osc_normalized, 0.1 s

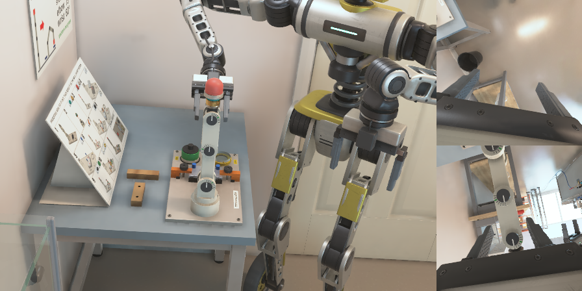R 411 -206 281, 76 50 -42, -55 83 0, 64. L 528 235 353, 0 0 -100, 0 100 0, 110. Base. Camera 1469 452 936, -74 -44 -51, -55 83 8

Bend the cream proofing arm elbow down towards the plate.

[0.028, 0.014, -0.019, 0.000, 0.000, 0.000, -0.16, 0.000, 0.000, 0.000, 0.000, 0.000, 0.000, -1.00, 0.000, 0.000, 0.000]
